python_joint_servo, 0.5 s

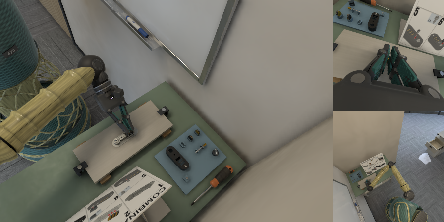R joints 98 27 80 119 45 101 111, 742 -15 870, 74 -27 -62, -35 -94 0, 7. Torso joints 478. Base. Camera 971 -269 1595, -17 46 -87, 87 49 10
arm.servo_j([1.710, 0.473, 1.398, 2.080, 0.789, 1.763, 1.931])
arm.gripper.move(0.007)
torso.move(0.478)
base.move(0.000, 0.000, 0.000)

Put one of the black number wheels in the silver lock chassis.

arm.servo_j([1.702, 0.472, 1.390, 2.079, 0.778, 1.759, 1.938])
arm.gripper.move(0.000)
